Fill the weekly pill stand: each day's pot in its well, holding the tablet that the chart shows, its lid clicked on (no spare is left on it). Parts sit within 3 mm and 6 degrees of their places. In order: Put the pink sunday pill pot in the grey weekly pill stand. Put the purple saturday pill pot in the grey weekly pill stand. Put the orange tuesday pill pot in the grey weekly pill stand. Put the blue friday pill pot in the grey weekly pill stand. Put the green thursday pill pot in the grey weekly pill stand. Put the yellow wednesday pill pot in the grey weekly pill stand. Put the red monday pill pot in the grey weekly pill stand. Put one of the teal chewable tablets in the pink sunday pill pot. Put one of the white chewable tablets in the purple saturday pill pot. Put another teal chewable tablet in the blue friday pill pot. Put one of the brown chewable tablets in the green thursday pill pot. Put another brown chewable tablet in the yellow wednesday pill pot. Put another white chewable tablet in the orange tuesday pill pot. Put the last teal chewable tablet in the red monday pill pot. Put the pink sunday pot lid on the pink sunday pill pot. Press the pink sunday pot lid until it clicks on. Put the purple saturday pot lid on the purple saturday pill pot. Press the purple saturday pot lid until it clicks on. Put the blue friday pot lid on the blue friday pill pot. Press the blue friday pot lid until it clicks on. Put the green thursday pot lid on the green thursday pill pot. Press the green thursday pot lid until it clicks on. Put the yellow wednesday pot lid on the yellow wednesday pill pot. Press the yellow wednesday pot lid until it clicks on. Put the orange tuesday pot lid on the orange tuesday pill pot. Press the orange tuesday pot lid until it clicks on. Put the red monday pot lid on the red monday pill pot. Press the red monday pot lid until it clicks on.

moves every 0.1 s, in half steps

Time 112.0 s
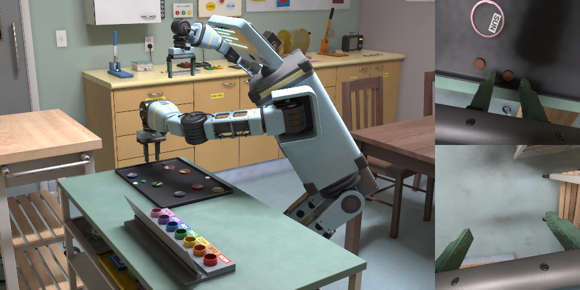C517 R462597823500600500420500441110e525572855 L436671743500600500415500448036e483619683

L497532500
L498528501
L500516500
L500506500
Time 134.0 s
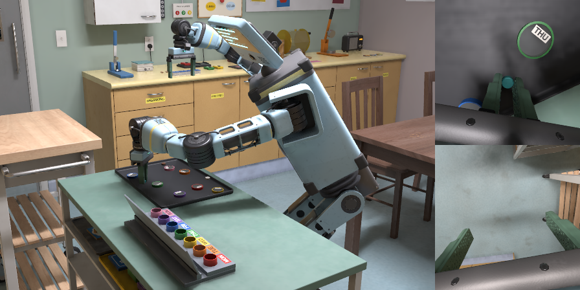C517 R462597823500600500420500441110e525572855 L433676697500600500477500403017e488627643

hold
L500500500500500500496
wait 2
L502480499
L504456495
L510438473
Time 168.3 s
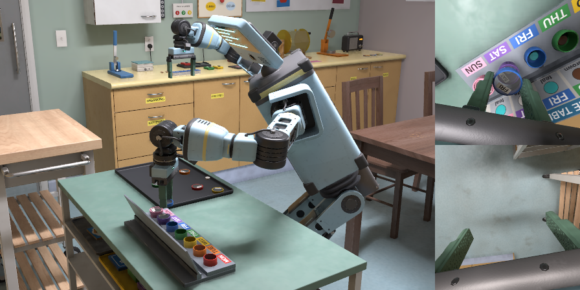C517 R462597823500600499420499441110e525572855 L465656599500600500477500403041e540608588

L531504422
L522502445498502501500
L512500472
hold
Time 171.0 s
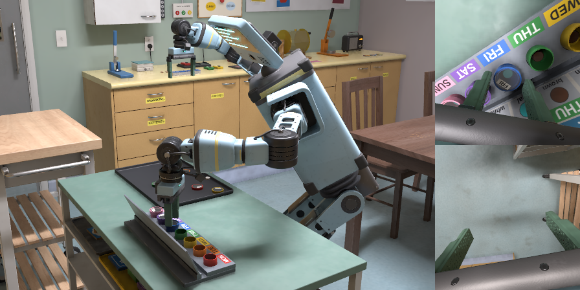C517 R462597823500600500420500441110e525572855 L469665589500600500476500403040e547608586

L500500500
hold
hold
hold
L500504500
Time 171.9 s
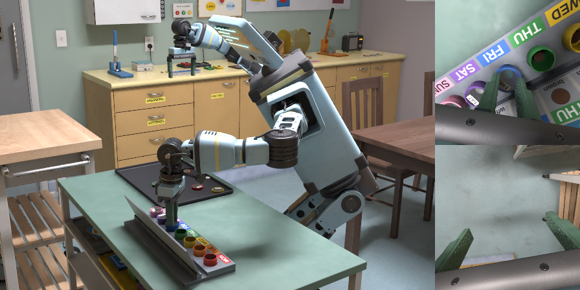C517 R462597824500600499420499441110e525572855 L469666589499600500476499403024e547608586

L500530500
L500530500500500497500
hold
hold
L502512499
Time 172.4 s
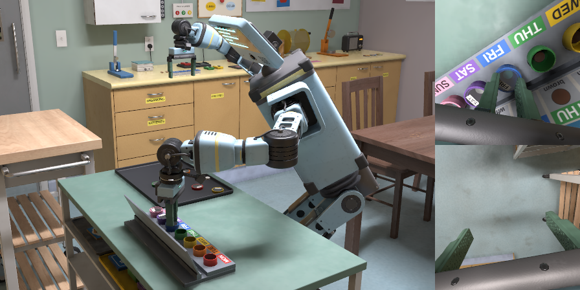C517 R462597824500600499420499441110e525572855 L469666589499600500477499403024e547608586

L500492503
L496478522
L490466549
L484472578e473496504
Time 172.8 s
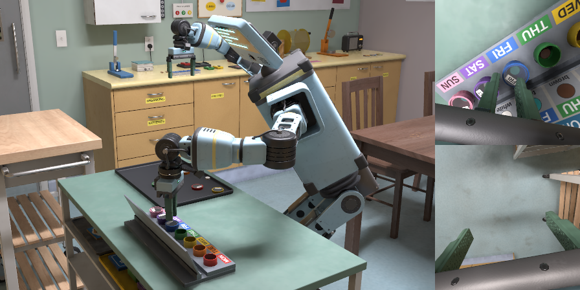C517 R462597823500600500420500441110e525572855 L468662594500600500476500403024e545608587

L478484597500500500531e464504511
L475490606e452508515
L476496608
L474494609
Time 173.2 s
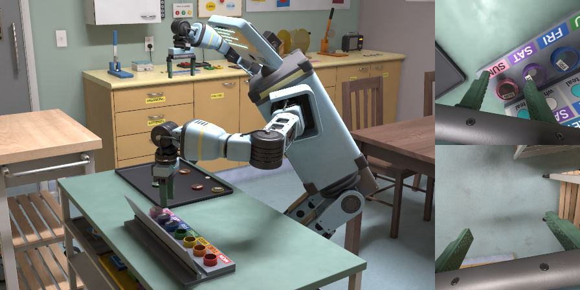C517 R461597823500600500420500441110e525572855 L463660616500600499476499403055e536609590

L476496608
L476498608
L475500606
L476502608
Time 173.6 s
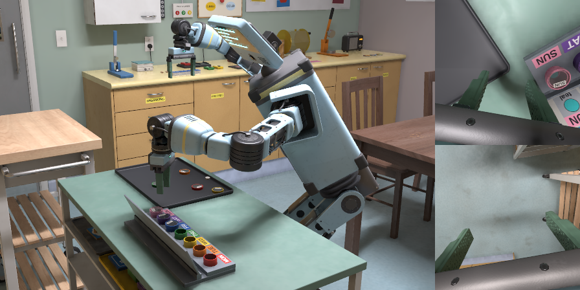C517 R462597823500600500420500441110e525572855 L458659639500600499476499403055e522613597

L476504608e435508546
L476506608
L476506605
L477508607
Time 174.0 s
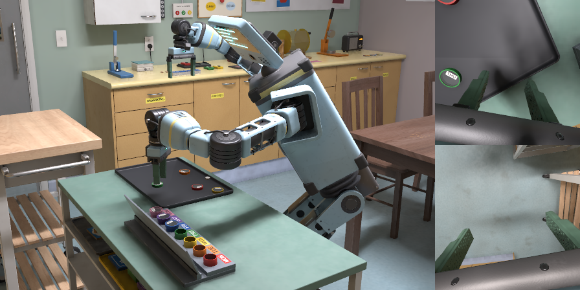C517 R462597823500600500420500441110e525572855 L453660662500600499476499403055e507615608

L477512607
L477520602
L480528593e456512566
L486534566
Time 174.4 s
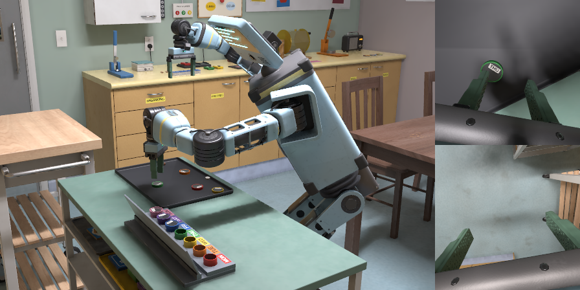C517 R461597823500600500420500441110e525572855 L448664684501600499476499403055e495619624

L491534536501500502500
L496522512
hold
L500500500
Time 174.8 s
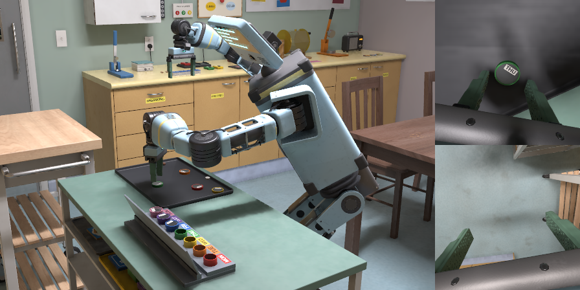C517 R462597823500600500420500441110e525572855 L447669689500600500477500403055e493621627

hold
L500502500
L500514500
L502528499
L502532499
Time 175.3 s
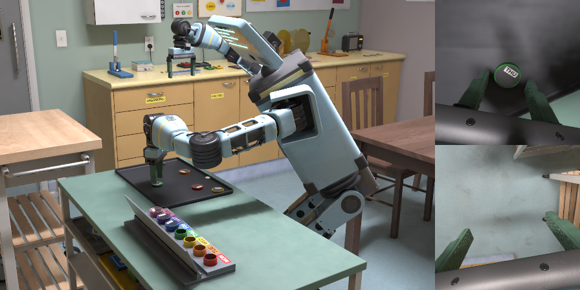C517 R462597823500600500420500441110e525572855 L447672689500600500477500403055e494622627

L500528500
L500518500
hold
hold
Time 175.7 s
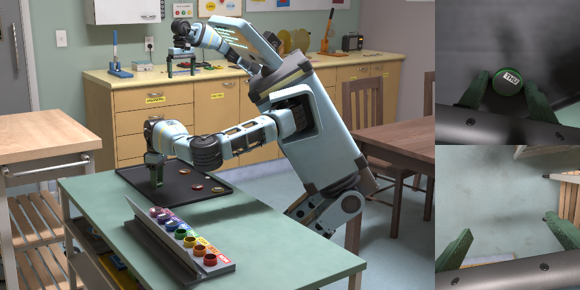C517 R462597823500600500420500441110e525572855 L447676689500600500477500403055e494624627

L500498500500500500482
hold
L500500500
hold
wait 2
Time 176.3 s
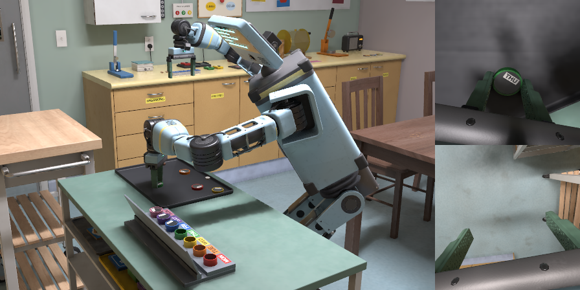C517 R462597823500600500420500441110e525572855 L447676689500600500476500403041e494624627

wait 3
L500500500500500500495
hold
hold
L500480500
L500456497
L504430485
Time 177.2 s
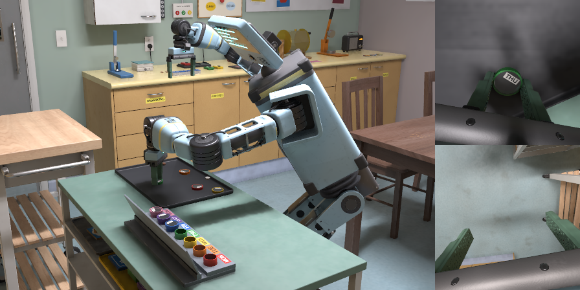C517 R461597823500600500420500441110e525572855 L447671688500600500476500403041e494622627

L510418466e509458471
L517430437e526462450
L523454411e543474433
L526478398e556486426
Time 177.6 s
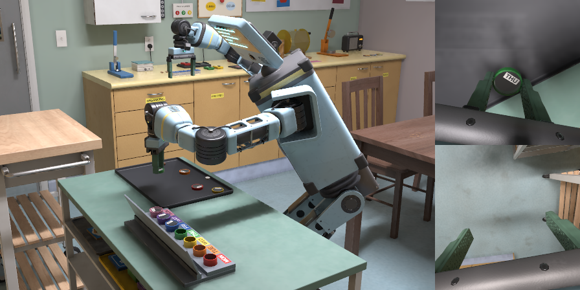C517 R462597823500600499420500441110e525572855 L451657676499600500476500403041e499615617

L528488394
L528494394
L529496392
L527496393
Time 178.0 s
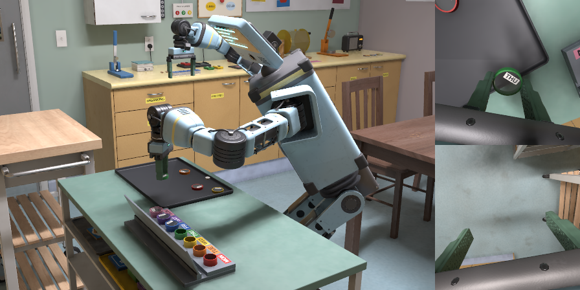C517 R462597823500600499420499441110e525572855 L457655653500600500476500403041e514613602

L527498393
L527498393
L529500392
L527500393
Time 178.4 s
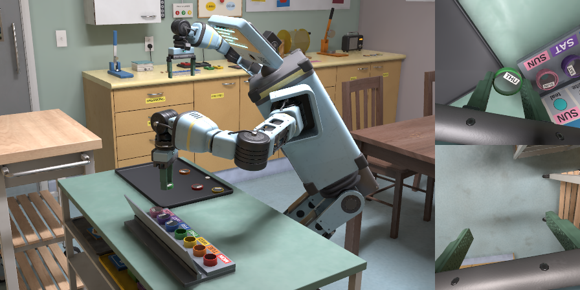C517 R462597823500600499420499441110e525572855 L463655630500600500476500403041e529611592

L529500392
L529502392
L528504394
L527504393
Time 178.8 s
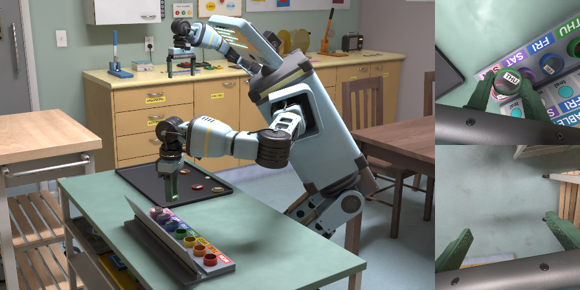C517 R462597823500600499420499441110e525572855 L469655607500600500476500403041e543607587

L527504393
L528506397
L526506401
L521504422
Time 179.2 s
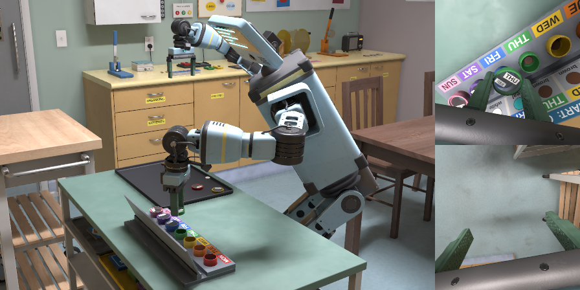C517 R462597823500600499420499441110e525572855 L474656585500600500476500403041e552605585

L515502445
L506502474
hold
L500500500499500498500
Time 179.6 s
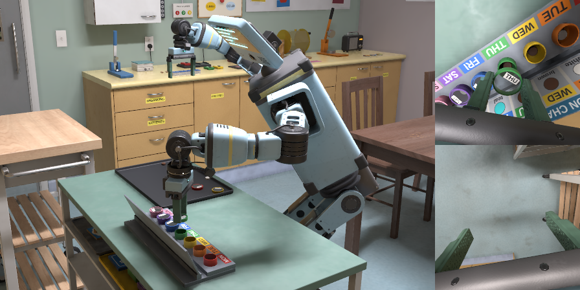C517 R462597823500600500420500441110e525572855 L476657577499600500476500403041e553604585

hold
hold
L500522500
L500544500
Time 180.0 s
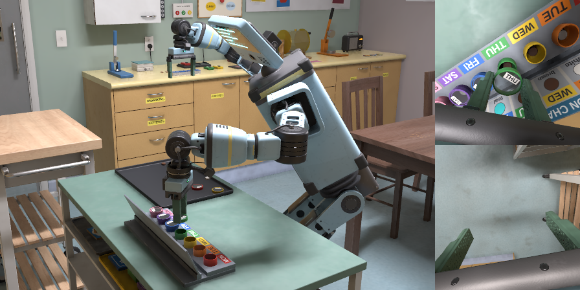C517 R462597823500600500420500441110e525572855 L476658577500600500476500403041e553604585

L502546499
L500532500
L500520500
L500512500
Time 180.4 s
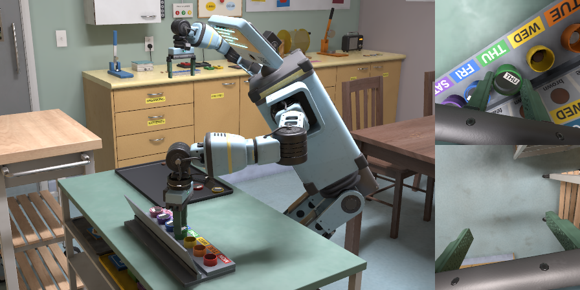C517 R462597823500600500420500441110e525572855 L476666577500600500477500403041e553605585

L500510500
L500510500500500500510
L500506500500500500507
hold
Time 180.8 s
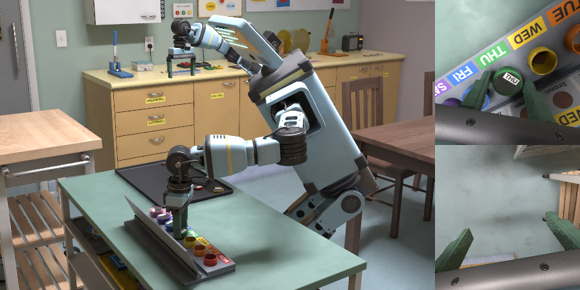C517 R462597823500600500420500441110e525572855 L477668577500600500477500403048e553605585

hold
L500498500
L500488500
L500480500
L500486500
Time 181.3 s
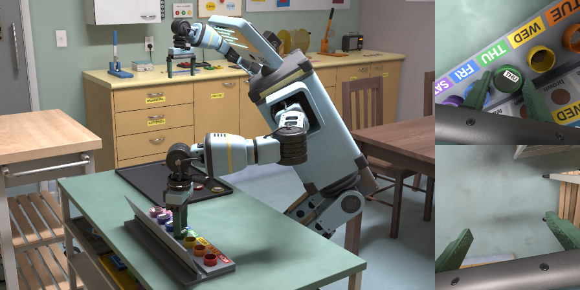C517 R462597823500600500420500441110e525572855 L476666577500600500477500403048e553605585

hold
L500500500
hold
L500500500500500500476
hold
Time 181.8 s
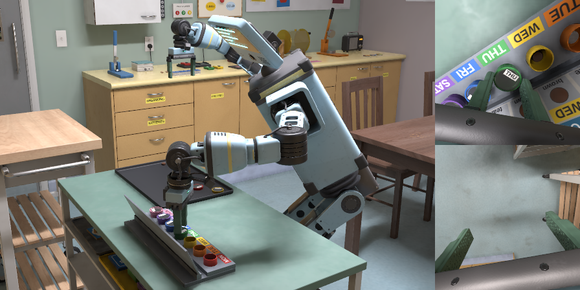C517 R462597823500600500420500441110e525572855 L477665577500600500477500403032e553605585

hold
hold
hold
L500508500
L500514500
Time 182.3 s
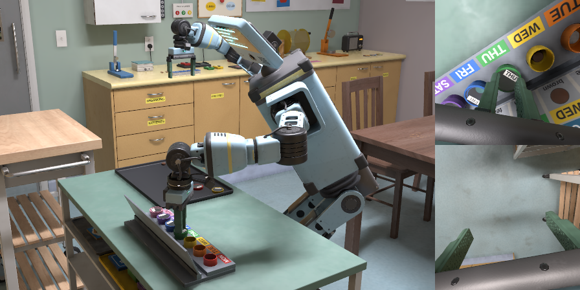C517 R462597823500600500420500441110e525572855 L477666577500600500477500403024e553605585

L500518500
L500522500
L500528500
L500532500
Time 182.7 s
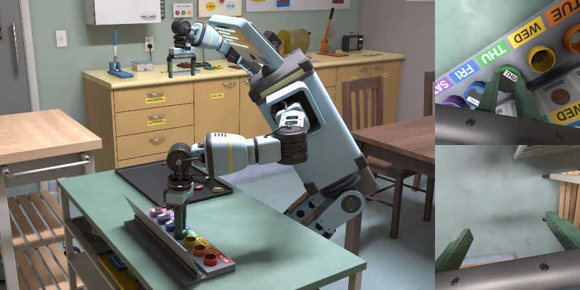C517 R462597824500600499420499441110e525572855 L477666577499600500477500403024e553605585

hold
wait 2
L500512500
L502494503
L503478522
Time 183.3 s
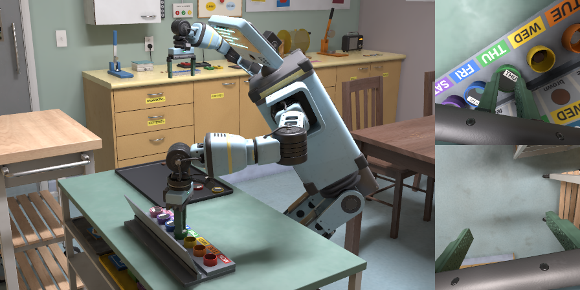C517 R461597823500600500419500441110e525572855 L477666577500600500477500403024e553605585

L508466546
L510472574501502502500
L513486594500504500531
L515492604500504500500
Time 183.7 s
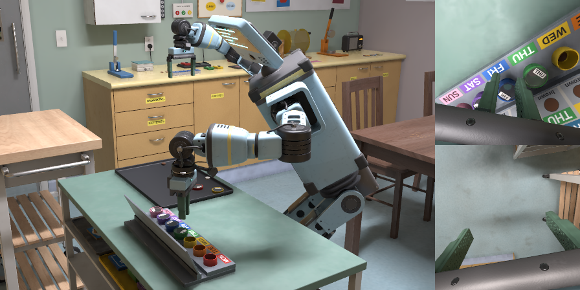C517 R462597823500600500419500441110e525572855 L479661592500600500475500403027e556603585

L515494604500504500500
L516496609502504499500
L515498607502504499500
L515498607503504500500
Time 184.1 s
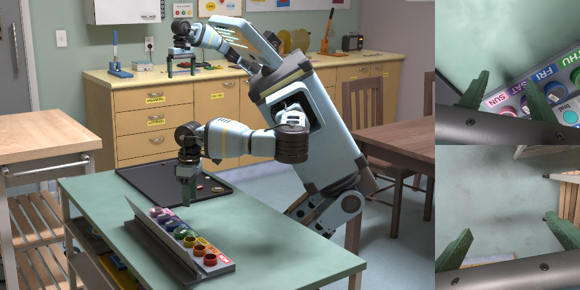C517 R462597823500600500420500441110e525572855 L482659615500600499472499404055e553604585

L515498604503504500500
L515500607502506499500
L516502609
L515502607500504500500e435526519
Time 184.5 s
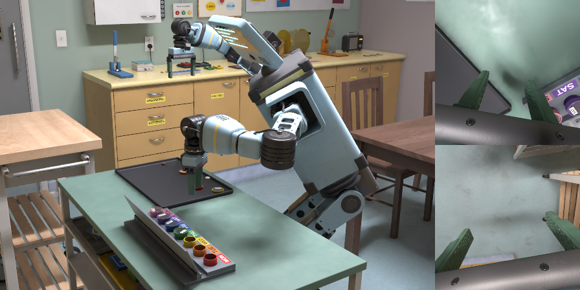C517 R462597823500600500420500441110e525572855 L486659638500600500469500405055e544609587

L515502607500506500500e428522524
L515504604
L515506604502504499500
L517506603502504499500
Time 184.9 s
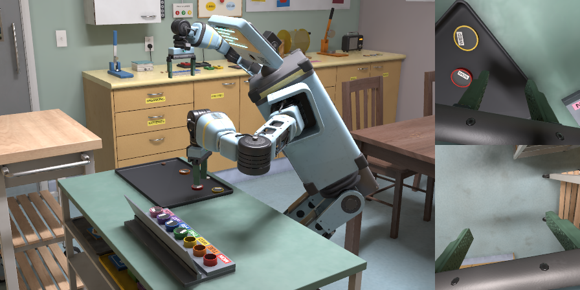C517 R462597823500600500420500441110e525572855 L489660660500600500466500406055e527615594

L515506597
L511506578500502500500
L508504553
L504502527
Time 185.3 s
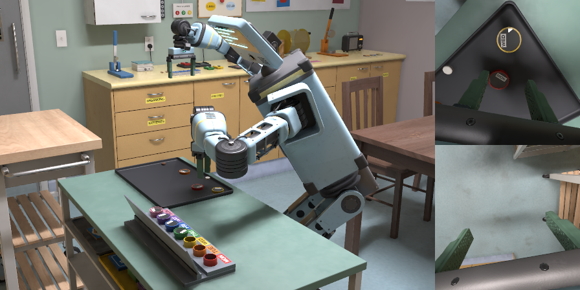C517 R461597823500600500420500441110e525572855 L491661677500600499464499407055e512621605

hold
L500500500
hold
B499500500
B491502500
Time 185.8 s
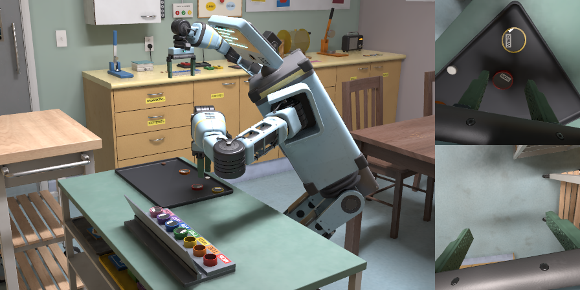C517 R462597823500600500420500441110e525572855 L492661678500600499464500407055e512622606

B478506500
B469509500
L508498497501502502500 B470508500
B482505500
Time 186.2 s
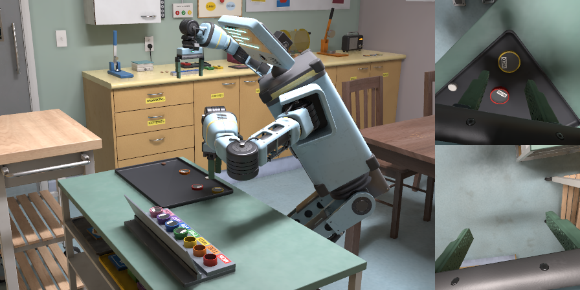C517 R473596819499600500420499441110e536572851 L503661674500600500464500407055e522622602

hold
hold
hold
hold
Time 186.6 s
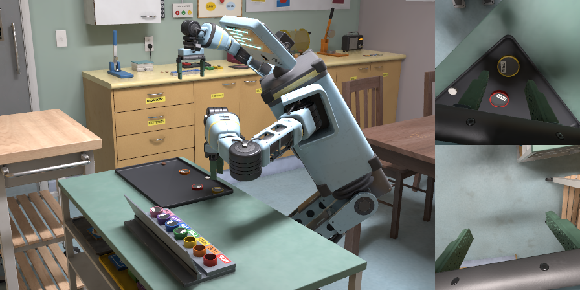C517 R473597820500600499419500441110e537572851 L503662674500600500464500407055e524622601

hold
hold
hold
L500514500
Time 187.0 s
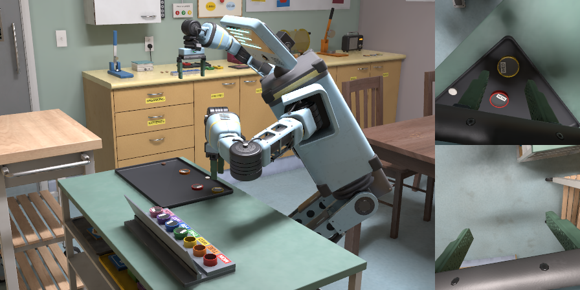C517 R473597819500600500420500441110e537572851 L503661674500600500464500407055e524622601

L499528498
L499536498
L497532500
L499520498
